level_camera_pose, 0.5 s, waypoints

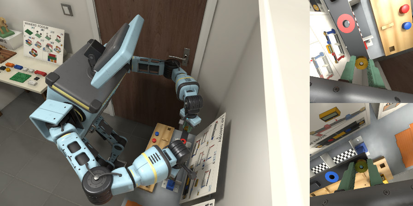R 119 874 373, 0 100 0, -55 0 -83, 26. L 213 873 638, 0 100 0, -60 0 80, 26. Base. Camera 1030, 3 73 69, 100 -4 0
R530718343500600500445500417026 L553718409500600500440500580026 B500500500

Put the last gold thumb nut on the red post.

R530718343500600500400500508000 L553719409500600500542500591000
